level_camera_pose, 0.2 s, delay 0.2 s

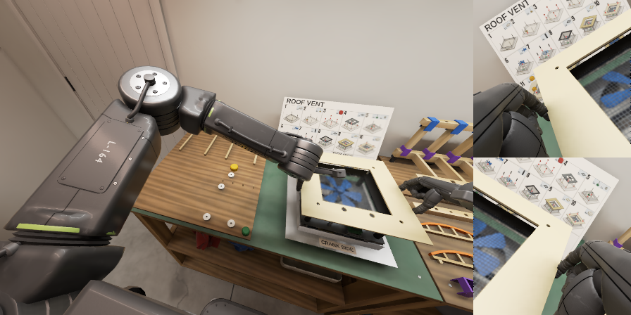R 463 383 240, -22 97 8, 28 -2 96, 37, tips 8 5 105, 10 74 105, 5 36 60, -8 34 53, -18 33 49. L 195 384 314, 21 98 -3, -22 2 -97, 36, tips 8 -7 104, 11 -73 106, 6 -37 60, -8 -34 53, -18 -34 48. Base. Camera 542, 0 68 73, 100 0 0
R616596310478597508528498596037t500500500i500500500m500500500r500500500l500500500 L549596328521598497478502403036t500500500i500500500m500500500r500500500l500500500 B500500500

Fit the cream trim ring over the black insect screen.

R615599310478597509528498596039t504498499i502500500m500500499 L549599328521598498477503403039t505503500i501499500l500500499
